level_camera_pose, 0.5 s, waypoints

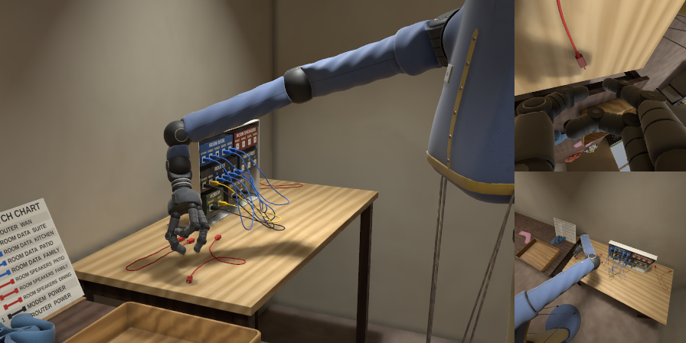R -197 644 1761, 18 77 -61, 85 -44 -30, 0, tips 0 -29 173, 15 13 178, -15 -25 119. Base. Camera 1573, 0 23 97, 100 0 0
R451661690518577439585456470000t500500500i500500500m500500500 B500500500

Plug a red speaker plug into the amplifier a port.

R450665689518577439585457470001t500501500 B499501498
